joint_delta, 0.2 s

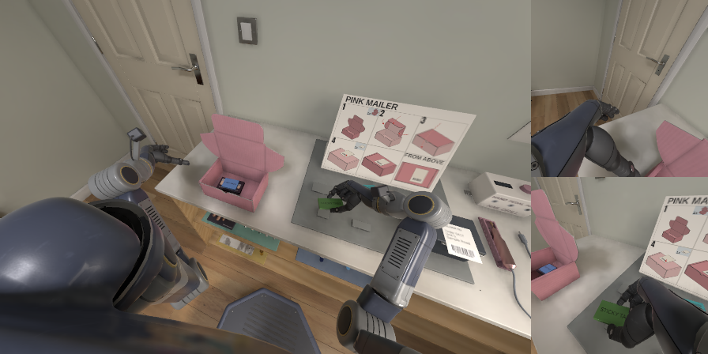R joints -16 23 22 102 36 -97 -2, 472 -55 89, -21 55 -81, 94 35 0, 22, tips 15 20 124, 15 70 125, 7 45 62, -10 42 56, -22 42 51. L joints 61 14 -1 124 27 -82 44, 397 483 172, 76 -20 -62, -26 -97 0, 96, tips 15 12 123, 21 -106 124, 4 -106 125, -13 -107 122, -28 -104 102. Torso joints 510. Base. Head 22 50. Camera 104 30 587, 59 24 -77, 38 -93 0

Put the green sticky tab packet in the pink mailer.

R489509493510492495522485t501511498i501489498m500500500r500500500l501500500
